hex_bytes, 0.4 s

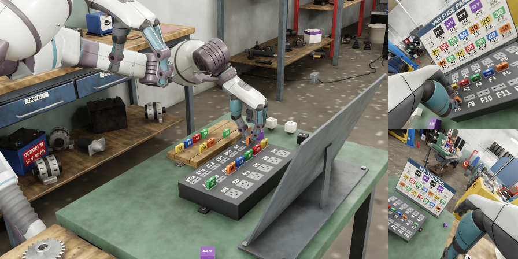R -122 255 850, 0 100 0, 81 0 -59, 119, tips 21 -14 152, 30 130 154, 6 130 155. L 135 550 1141, 5 100 -4, -88 6 46, 0, tips 21 -47 152, 25 -68 154, 9 -55 79. Base. Camera 620, -2 42 91, 100 5 0

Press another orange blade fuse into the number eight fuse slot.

8008008008008008000008008008008008008008008008007FB7F57B8800800800FFF7BE9A08C67B36488E1800800800800800800
